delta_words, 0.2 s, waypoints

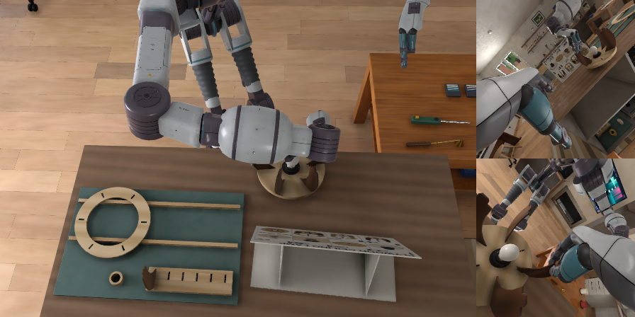R 212 1200 763, 33 94 10, -8 -7 99, 0, tips 21 47 153, 34 66 155, 8 66 155. L 494 1158 1066, 9 93 -36, 30 32 90, 83, tips 21 14 152, 22 -125 154, 8 -54 93. Base. Camera 1394, -4 86 51, 100 4 0

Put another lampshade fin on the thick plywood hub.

R down 7t502514495i498492497m500494497 L open 1t501500501i500496499m500500500 B500500500
